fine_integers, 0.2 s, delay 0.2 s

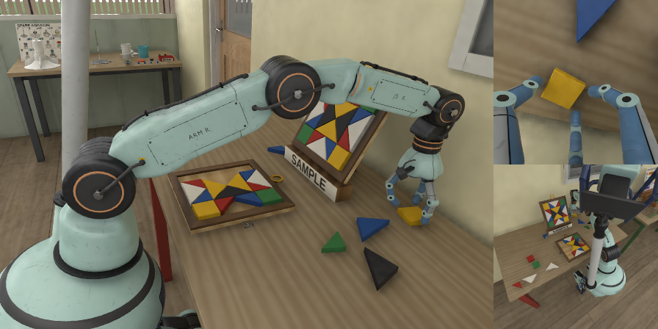R 640 -116 848, 0 0 -100, 24 97 0, 67, tips 0 -63 147, 27 15 146, -26 15 147. Base. Camera -18 -606 1323, 36 81 -47, 92 -39 2
64048,-11554,84830,3832,31163,-35,6673,0,-6315,14672,2654,1508,14641,-2628,1533,14668,0,0,0

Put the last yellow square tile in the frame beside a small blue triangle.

63965,-11532,83734,3831,31153,-43,6662,0,-6325,14674,2695,1533,14648,-2701,1592,14675,3,9,0
